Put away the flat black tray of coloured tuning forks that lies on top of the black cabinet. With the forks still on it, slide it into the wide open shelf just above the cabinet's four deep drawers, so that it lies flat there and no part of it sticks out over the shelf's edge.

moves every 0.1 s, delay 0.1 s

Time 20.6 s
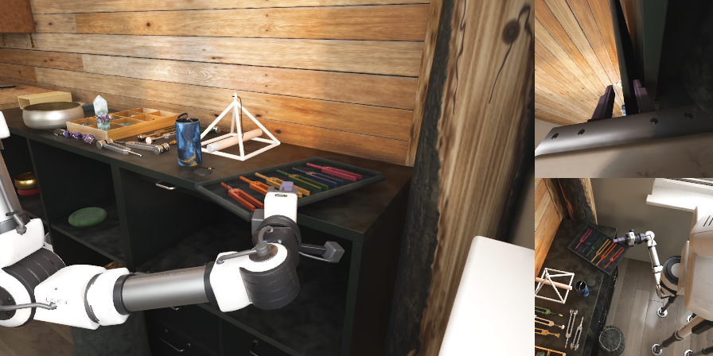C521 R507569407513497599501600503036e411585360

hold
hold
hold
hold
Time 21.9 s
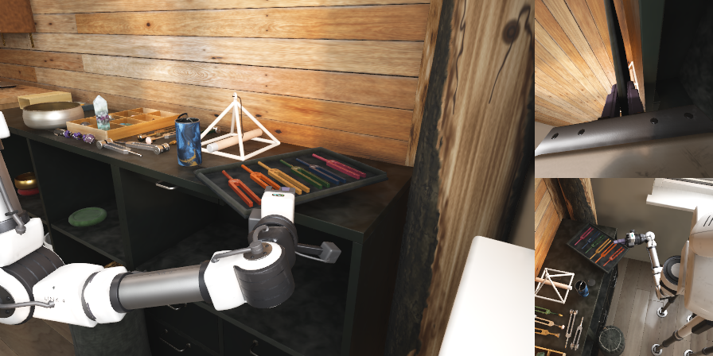C521 R506569407516498599500600502013e409585362

R478499488502512500500
R474498487502515499500
R471497486503518499500
R469497486503519499500
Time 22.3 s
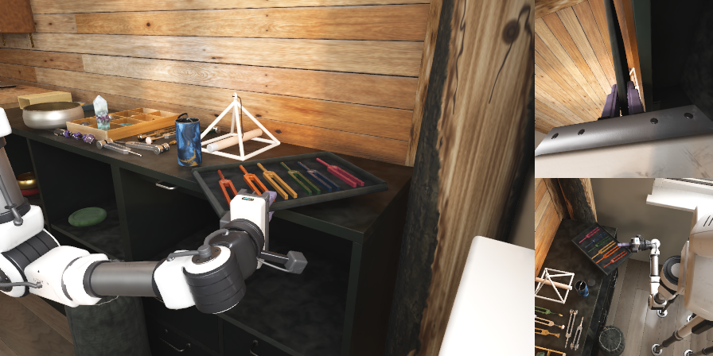C521 R499569402533498594500600502013e398587381

R468497486502520499500e472481568
R468498486502520498500e475476564
R468497486502520498500e477472558
R467497484502519498500e479469552
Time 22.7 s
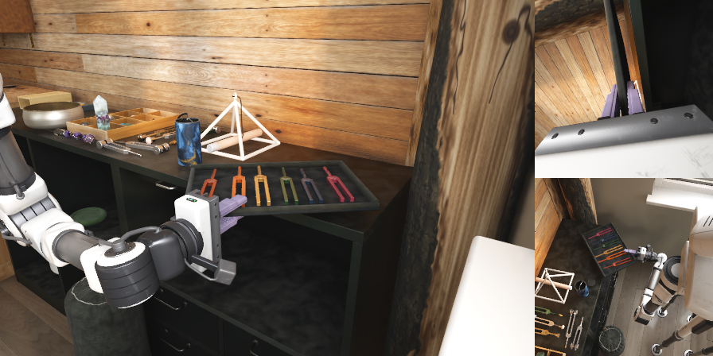C521 R486568396559498581501600502013e386580409

R465498481502520498500e483467548
R464500478502520498500e486467542
R464501476501520498500e481470532
R464502475501519498500e482473525
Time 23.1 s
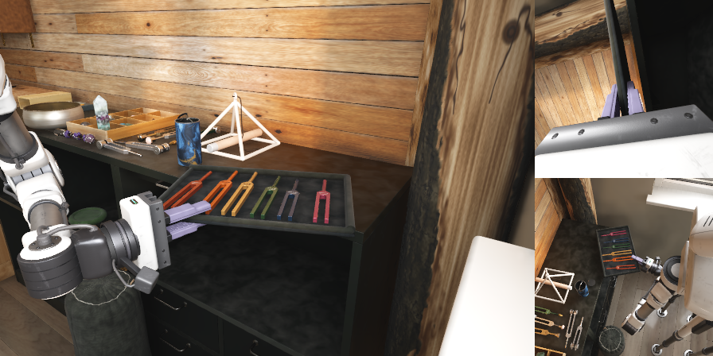C521 R473568388579497561502600502013e379566429

R467505477501516498500e490477521
R472508481501514498500e500481518
R479512486501511498500e504487513
R483515490501508498500e504492508
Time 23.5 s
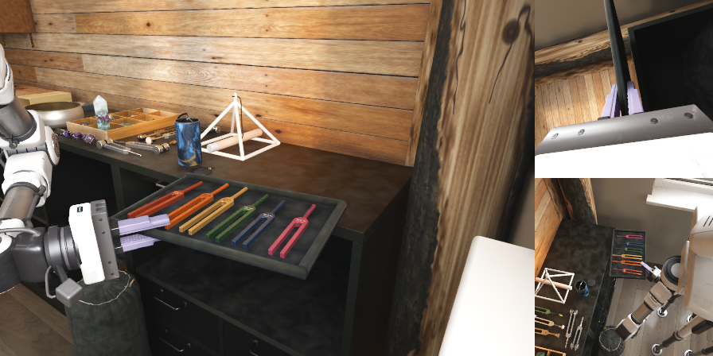C521 R459571379592497540502600501013e374556438

R488518495501505498500e503497503
R491522499501503498500e502500500
R495527503e501504497
R498532507500499498500e501507494
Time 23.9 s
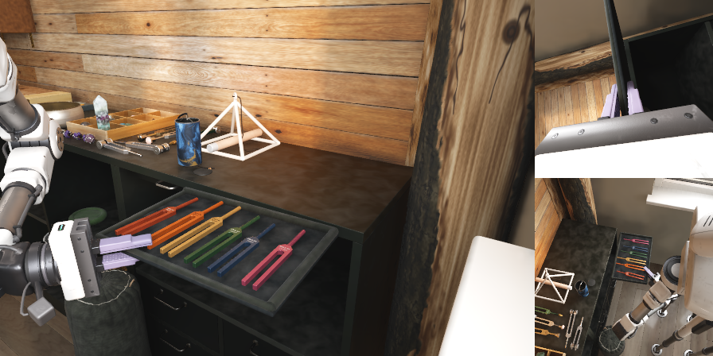C521 R454579376595497532502600502013e375554441

R501540512500497498500e500511490
R504546517501495498500e500513488
R508549522501495498500e501512488
R511549527e503510491
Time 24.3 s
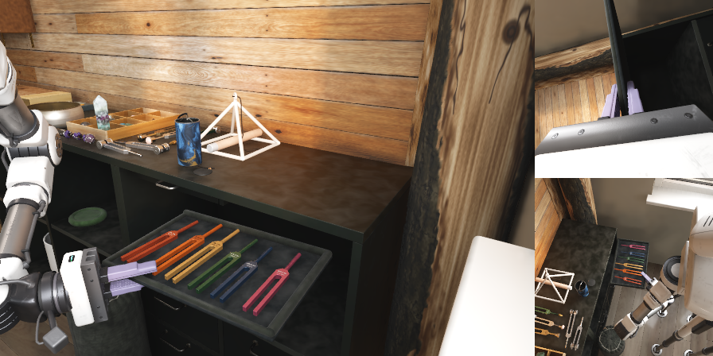C521 R454595381594497535503600501013e375557438

R514547532e505507495
R517543535e507505498
R519539538e510503499
R520538539501501499500e512504499
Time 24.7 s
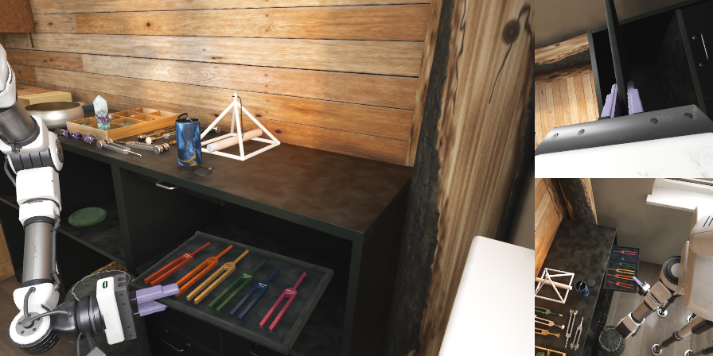C521 R459614393593497538503600501013e377560436

R520538540501502499500e514504499
R521537540501503498500e516506497
R520537540501504498500e518509494
R519539538501504499500e520512491
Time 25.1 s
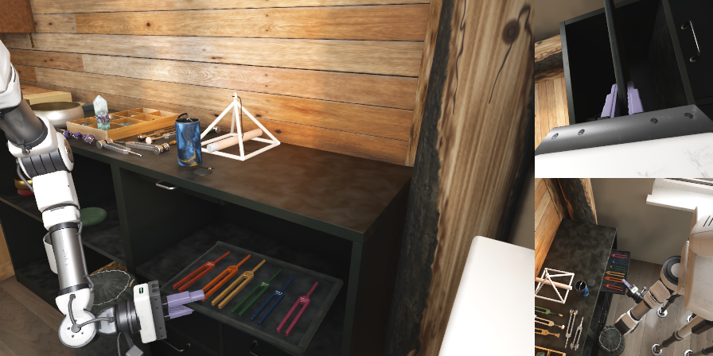C521 R468630409594497535503600501013e383561435

R517541532501503499500e522517484
R515541527501502499500e523522477
R511538519500502498500e521523472
R507532514e518522472
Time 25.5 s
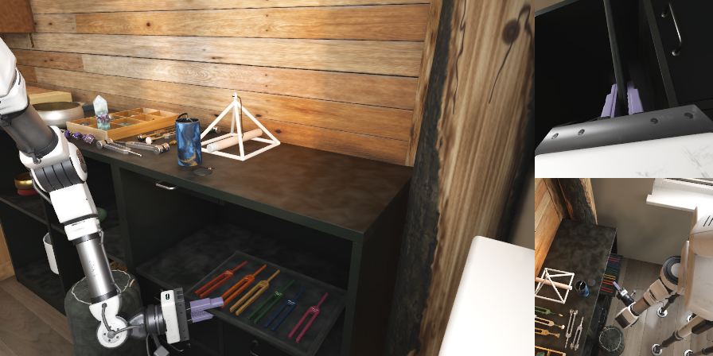C521 R475647423595497530503600502013e391567430

R505523507e514518475
R503515504501500499500
R501507502
hold
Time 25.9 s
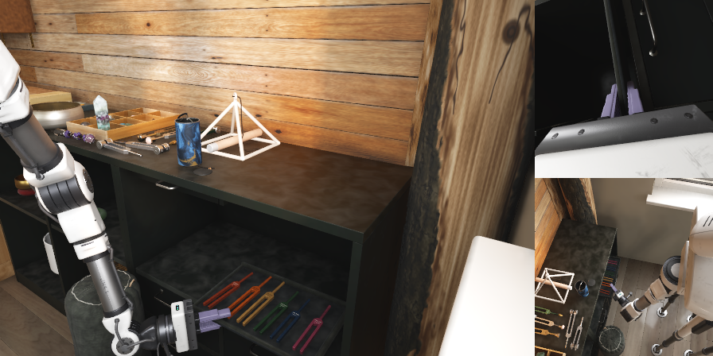C521 R478658427596497529503600501013e397573421

hold
R500498499501500497500
hold
R500498500501500497500
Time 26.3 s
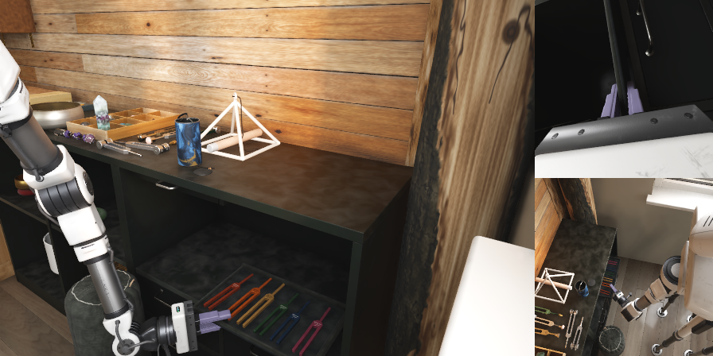C521 R478658428596497529503600501013e397574420

hold
R500497500501500497500
hold
hold
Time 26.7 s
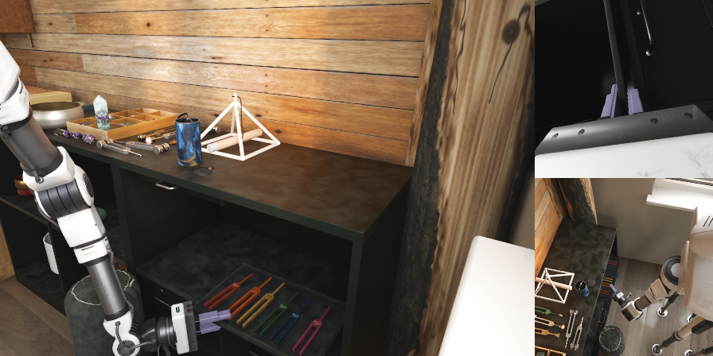C521 R477658428596496529504600502013e397574420

R500499500
R500501500
R501503500e498503491
R501504500e497504489
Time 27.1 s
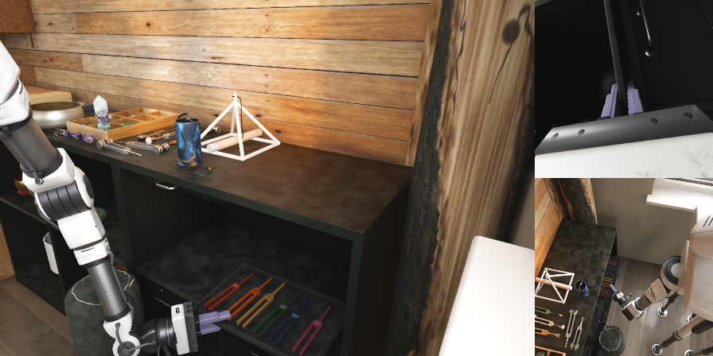C521 R478659428596496529504600502013e398575419

R500504500e498504489
R499503500e502503489
R500503500e504502489
R500503500e505502489
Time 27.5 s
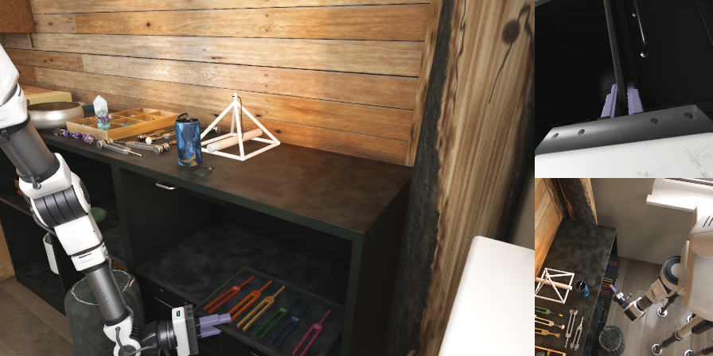C521 R478661428596496529504600502013e397577416

R500504500e505503489
R500499500500500498500
hold
hold
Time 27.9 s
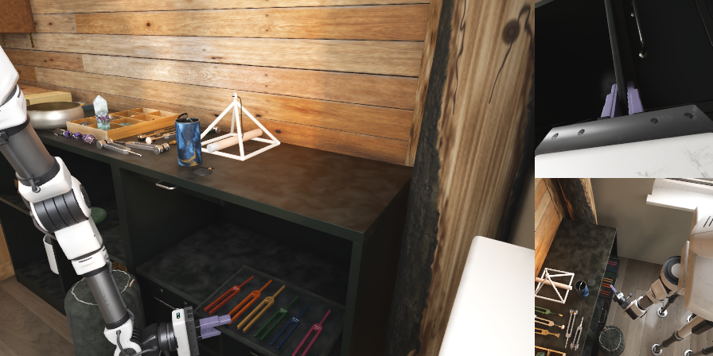C521 R478662428596495529504600503013e398578413

hold
hold
hold
R500499500501500498500
hold
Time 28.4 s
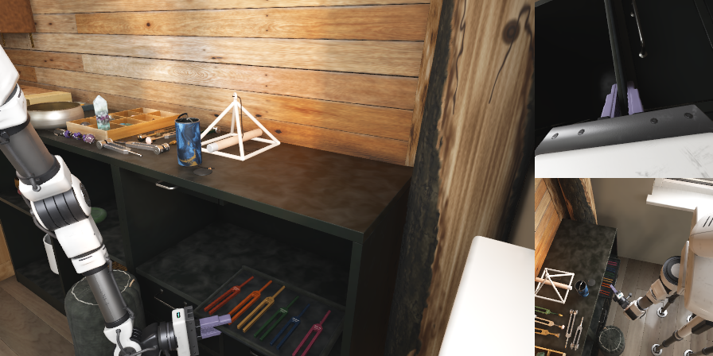C521 R478662428596495529504600503013e398578414

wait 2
R500499500500500498540
R500500500499500500540
R500500500499500501540
R500500500499500500540
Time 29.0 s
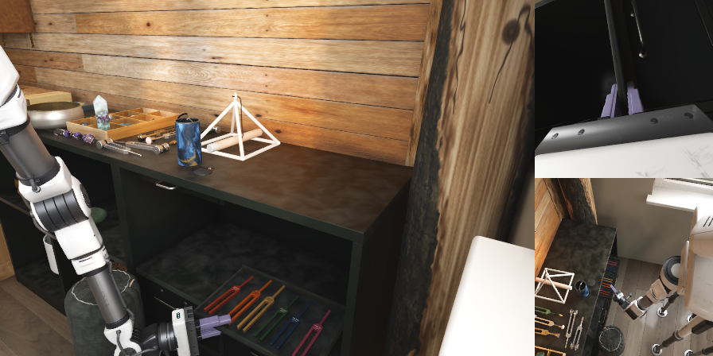C521 R478662428596495529504600503013e398578414

R500500500500500499539
hold
hold
hold
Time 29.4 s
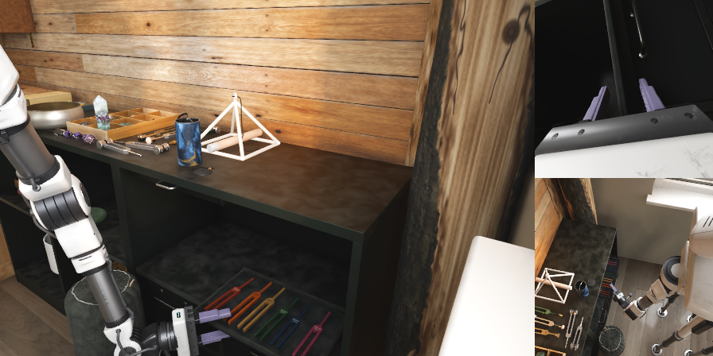C521 R478662428596496529504600503053e398578414

hold
R500500499499500501500
R499499498497499502500
R498499498497499504500
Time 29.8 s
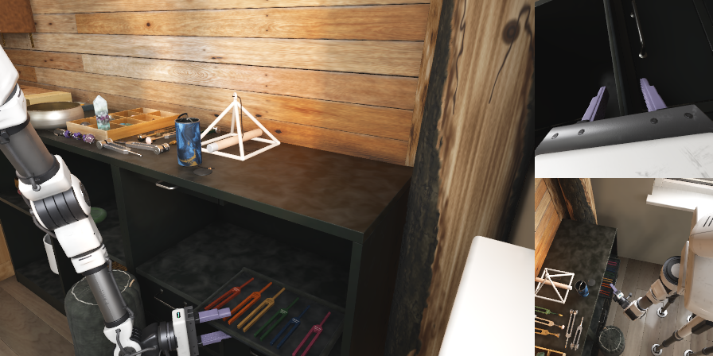C521 R478662427596496529503600502056e397578415

R498499497497498505500
R500498494497497508500
R501497490496496511500
R505495485495495514500e484485521
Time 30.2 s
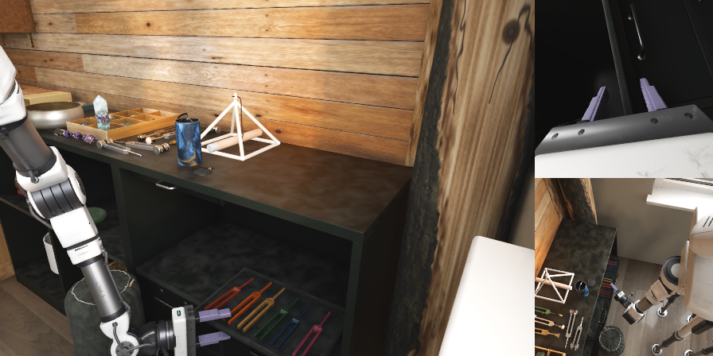C521 R477661426594506533494600497056e393575420

R511494479494495517500e486487517
R516491476493495518500e487490512
R517489476493494517500e489494507
R515489480494495514500e493497504
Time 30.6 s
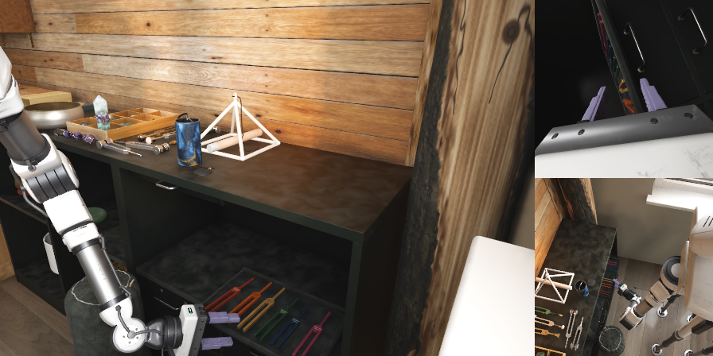C521 R482658417587531538472595487056e387569427

R511490485495496512500e497497503
R507491492496497509500
R504493494496498507500
R504495499498499504500
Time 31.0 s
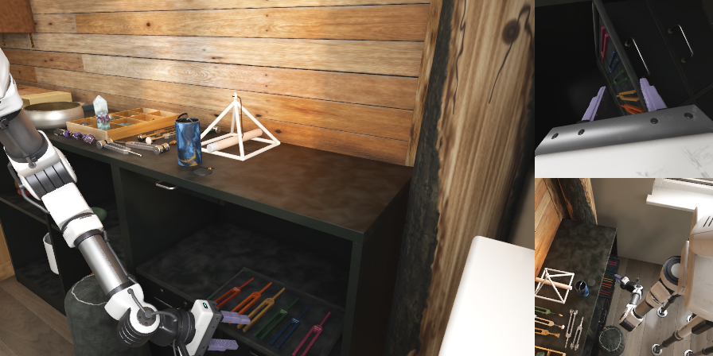C521 R486655411579547539459588478056e385568428

R505497504499499502500
R507498510
R508499514
R510500518500500501500e506496507
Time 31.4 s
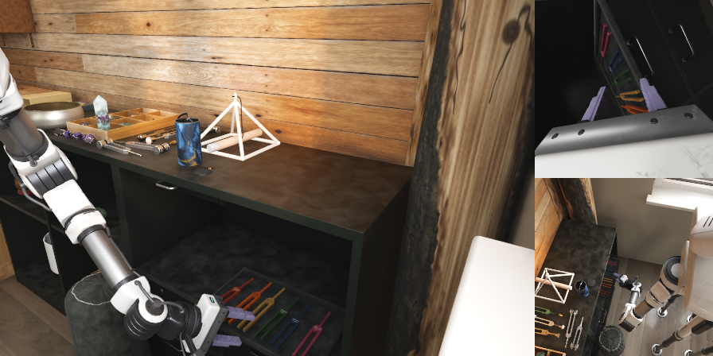C521 R488653414577550540456587476056e385567429

R512501521e508495507
R513501522e507496506
R511500519e505498504
R510501517e505498503
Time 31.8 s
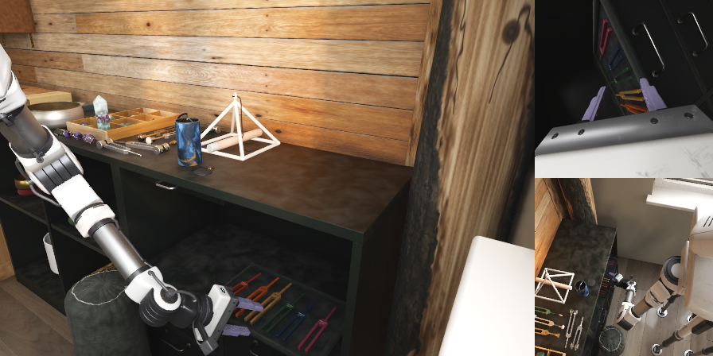C521 R493653421577551539455586476056e387566431

R510501517e506498503
R512501519e507498503
R515501524e509498504
R515501524e509497504
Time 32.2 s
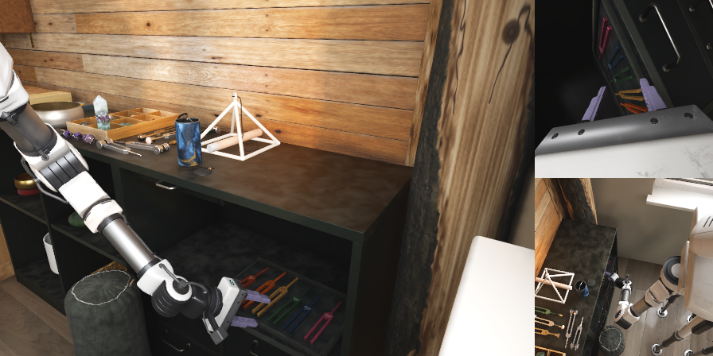C521 R497653428577551539456586476056e389565433

R513501521e508498503
R504498507e502498502
R493494490e494498501
R484484473e486496502
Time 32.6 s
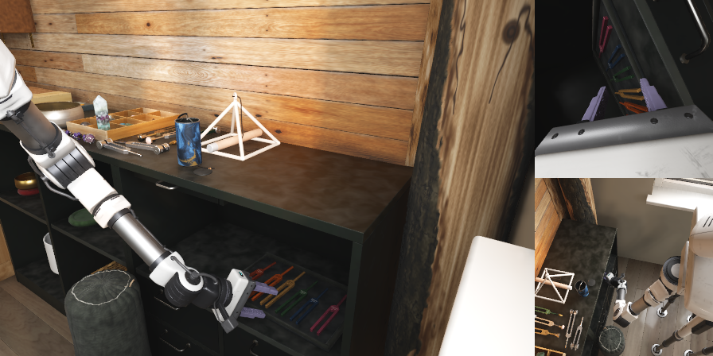C521 R500653434577550539456586476056e392564434

R479474464500500499540e481494504
R480471464500500500540e482494504
R483474470500500500540e486495503
R489481480500500500540e491496502
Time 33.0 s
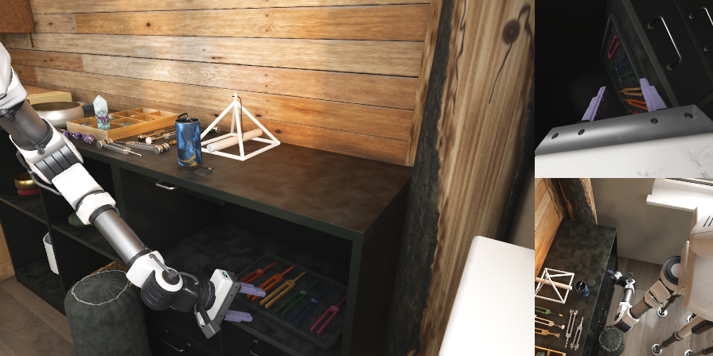C521 R493643420577551539455586476056e386562436

R495489489500500500540e496498501
R499496496500500500540e499500500
R500499499500500500529
R500500500
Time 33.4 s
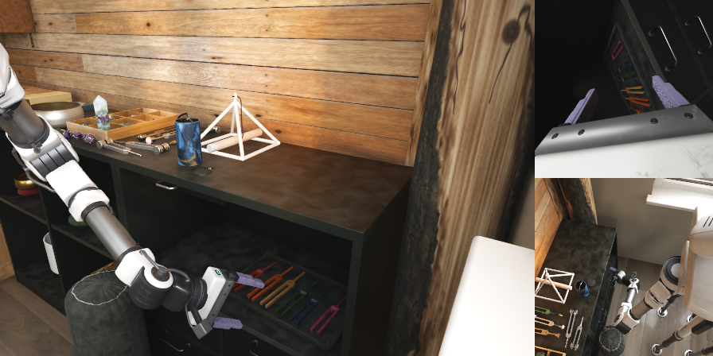C521 R490639416577550539456586476096e383561436

hold
hold
hold
hold
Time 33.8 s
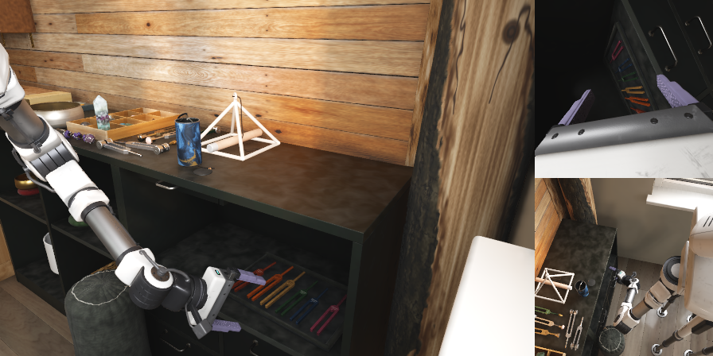C521 R490639416577551539456586476110e383561436

hold
hold
hold
hold
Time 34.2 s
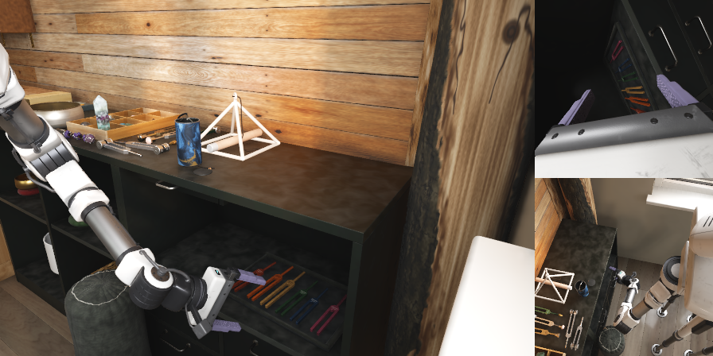C521 R490639416577550539456586476110e383561436

hold
hold
hold
hold
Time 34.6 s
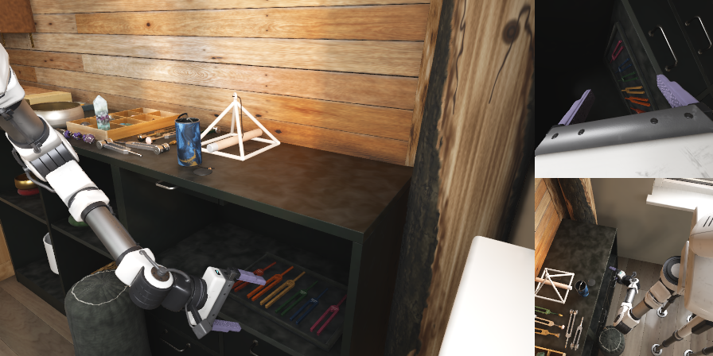C521 R490639416577550539456586476110e383561436

done
